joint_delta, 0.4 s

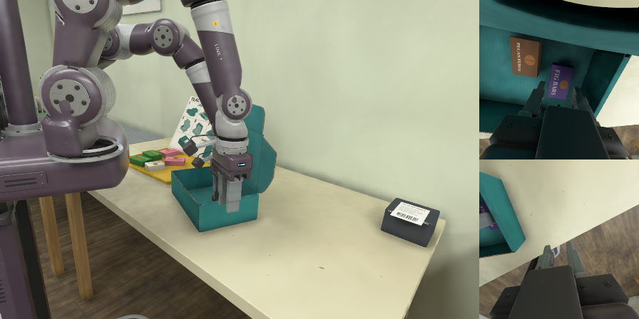R joints 17 11 36 116 0 18 -17, 330 -272 150, 0 0 -100, 0 -100 0, 30. L joints -37 48 25 80 0 28 38, 407 -76 55, 0 0 -100, 0 -100 0, 53. Torso joints 738. Base. Camera 64 -799 451, 46 83 -32, 88 -46 5

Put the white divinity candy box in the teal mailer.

L559345533642501478445500 B500500500
